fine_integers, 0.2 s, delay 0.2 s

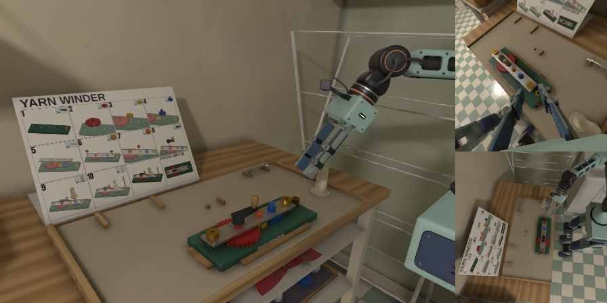R 382 -11 145, 28 47 -84, 85 -53 -1, 38. Base. Camera -2 589 416, 70 -63 -34, -66 -75 4
38186,-1094,14536,-24256,-13320,-7092,3774,0,0,0

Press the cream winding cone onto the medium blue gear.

37194,-12971,14573,-26862,-8921,-8439,4922,-7,6,0
